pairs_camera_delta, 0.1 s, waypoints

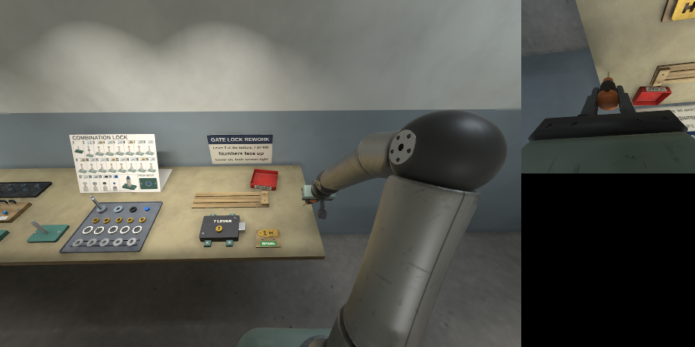R 210 106 799, 1 37 93, -100 -1 1, 32. Camera 750, 0 -76 -65

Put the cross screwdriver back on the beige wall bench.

position x=-1 y=+19 z=-2 rotation rx=-0.4 ry=-0.8 rz=-0.6 grip=-5
